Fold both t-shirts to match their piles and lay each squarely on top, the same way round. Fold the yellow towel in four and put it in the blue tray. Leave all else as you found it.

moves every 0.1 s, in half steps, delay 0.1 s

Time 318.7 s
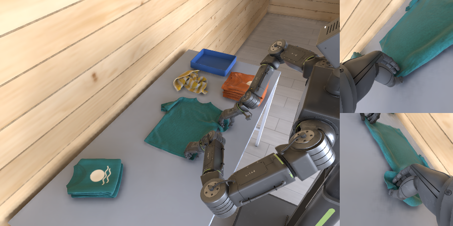C543 R564741480499600500401499514018t513525605i518555605m503555604r490555602l477556592e631659526 L517741432499600501586501449016t513475604i517446605m503447604r490446602l476446592e530682346

R494506501t500504500i500495500m500497501r500496500l500494500 L500508500t500496500i500505500m500504501r500504500l500505500
R494506501t500504500i500495500m500497501r500496500l500494500 L498508501t500496500i500505500m500504501r500505500l500505500
R494506501t500505500i500495500m500498501r500496500l500494500 L497508499t500496500i500506500m500504500r500505500l501505500
R494504501t500505500i500495500m500498501r500496500l500494500 L497508499t500496500i500506500m500505500r500505500l501505500
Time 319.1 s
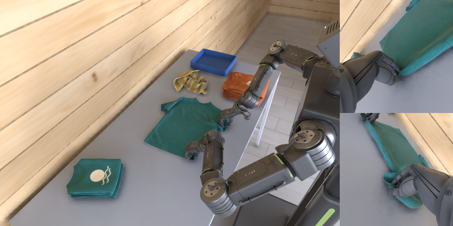C543 R563741480499600500401499514007t513529605i518549605m503550604r490550602l476549592e630658526 L517741433499600501586501449007t512471604i517451606m503452605r490451602l476452592e530682346

R496504500t500505500i500495500m500498502r500496500l501494500 Lt500495500i500506500m500505500r500505500l500505500
Rt500505500i500495500m500498502r500496500l501494500 Lt500495500i500501499m500504500r500505500l500505500
Rt500506500i500494500m500498502r500496500 Lt500494500m500505500r500505500l500504500
Rt500508499i500494498m500497501r500496500 Lt500492499m500505500r500505500
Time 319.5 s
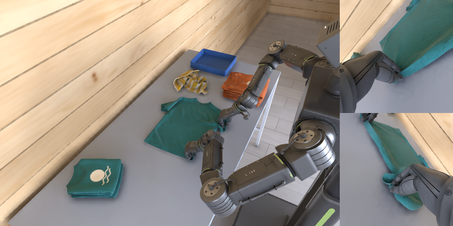C543 R562741481500600500401500514000t513532606i518545606m503545604r490545602l477542592e629658526 L516740433499600501586501449001t512469605i517454606m503456605r490458602l477458592e530682346

R502506499t500507499i500494498m500496501r500496500 Lt500494499i500502500m500502500
Rt500505498i499497499m500496500r500495500 Lt502484494i500509498m501504498
Rt501507498i499496499m500501501 L502510499t504472487i499515494m501507496
Rt502523493i498490496m500498499r500497500 Lt505464480i498520491m501510495
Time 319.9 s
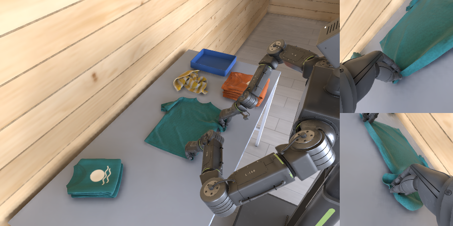C543 R562741481500600500401500514000t512531606i518542605m503542605r489540602l477540592e629658526 L516740433499600500586501449000t512467606i518454606m503457605r490462602l477460592e530682346

Rt504535486i498484493m500495498
Rt506542479i497479490m501493496
hold
Rt506540479
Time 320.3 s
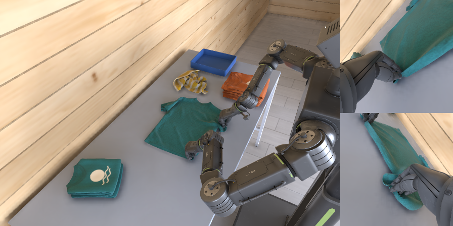C543 R562741480500600500401500514000t512534606i518543606m504543605r489538602l477540592e629658526 L516740433499600500586501449000t512466605i519455606m503458605r490462602l477460592e530682346

R500504500 L503508498499500498500
R500488500499504498500 L502500499498500497500
R498470501500506496500 L502490499496500493500
R493458504499508494500 L500482500495500491500
R491452505498510492500 L498478501495500491500
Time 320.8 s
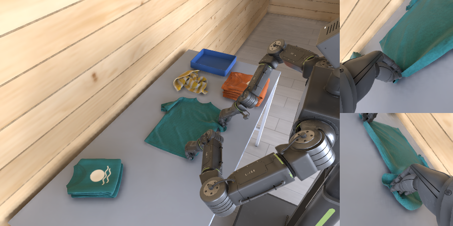C543 R562740481501600500401501516000t512534606i519543606m505544605r489538602l477540592e629657526 L516740433501600499586499449000t512465605i519455606m503458605r490462602l477460592e530682346

R488452507498510492500e487464501 L498478501495500491500
R483454507498510492500e484464500 L497480502495500491500
R480458509498508492500e480464498 L493482504495500491500
R475460512498510492500e480466498 L491482505495500491500
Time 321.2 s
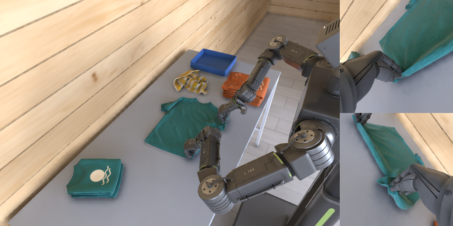C543 R560732482505600499402505521000t512535606i519543606m505544605r489538602l477540592e628652526 L516737433506600497586493449000t512465605i519455606m503457606r490462602l477460592e528680347

R472462516499510494500e479468496 L490484506495500491500
R469464518500510493500 L490484506495500491500e489484513
R467466519500510493500 L490486506495500491500e488480516
R464470521498510492500 L489488504495500491500e488476516
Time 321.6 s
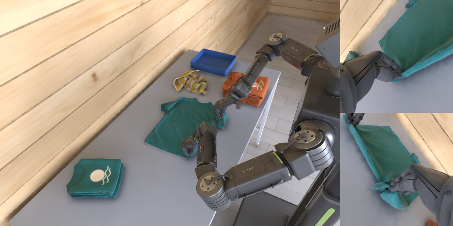C543 R556726484509600497404509526000t512535606i519543606m505545605r489538602l477540592e625647526 L514735434511599494586488450000t512465605i519455606m503457606r490462602l477460592e527678349

R462474522498508492500 L487488505496500493500e487474517
R458476524498510492500 L488490507496500493500e488476519
R458480524499510494500 L486492508495500491500
R456482523499510494500 L486492508495500491500
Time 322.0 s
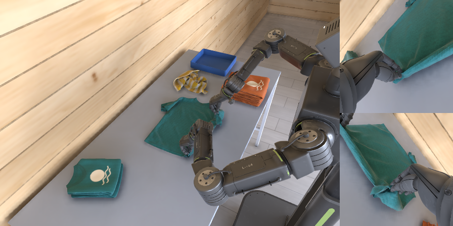C543 R550722488514599495406514531000t512535606i519543606m505545605r489538602l477540592e621643524 L512733435515598491585483450000t512465605i519455606m503457606r490462602l477460592e525674352

R455488526499510494500 L484494509495500491500
R455492526497508495500 L484494509495500491500e491482521
R455496526496508493500 L486496508495500491500e490480522
R455498526496510493500 L486498508495500491500e491480524
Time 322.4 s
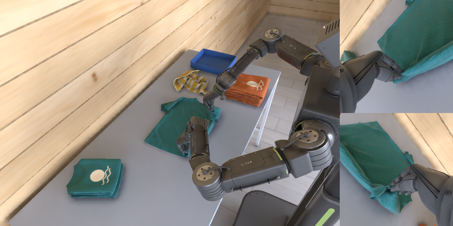C543 R542720492517598493409518536000t512535606i519543606m505545605r489538602l477540592e616641522 L510732437520597488584477451000t512465605i519455606m503457606r490462602l477460592e524672355

R455502526499510494500 L486500508496500493500e492484523
R455506526499510494500 L484500509496500493500
R457510525499510494500 L486502508495500491500
R458514524497510495500 L486502508495500491500
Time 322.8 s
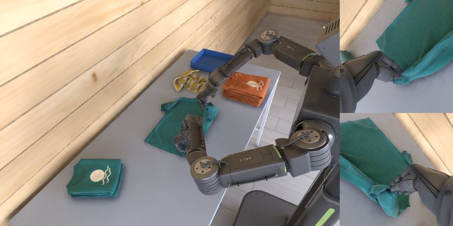C543 R535720496521597491411523540000t512535606i519543606m505545605r489538602l477540592e611641520 L507732438524596486583472451000t512465605i519455606m503457606r490462602l477460592e522669358

R460518523497510495500 L487504505495500491500
R464522521497510495500 L488506507496500493500
R467524519497510495500 L490508506496500493500
R471524517497510495500 L490510506496500493500
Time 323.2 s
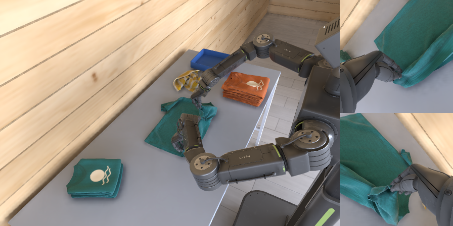C543 R528723500524596487415527545000t512535606i519543606m505545605r489538602l477540592e605644516 L505733439529594483581466452000t512465605i519455606m503457606r490462602l477460592e522669361

R479518512498506497500
hold
R497504502
hold
